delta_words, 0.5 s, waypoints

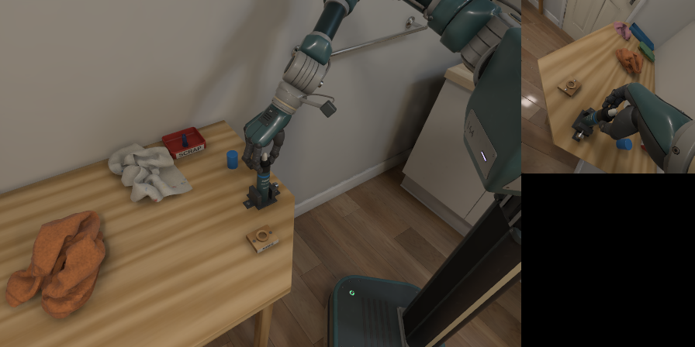R 30 541 577, 0 100 0, -80 0 -60, 24, tips 15 29 124, 24 68 125, 5 68 125, -10 40 62, -21 40 56. Base. Camera 1469, 3 71 71, 100 -4 0

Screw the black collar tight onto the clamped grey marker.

R right 0 cw 12 close 16t504532487i498484495m500484494r500501496l500501496 B500500500
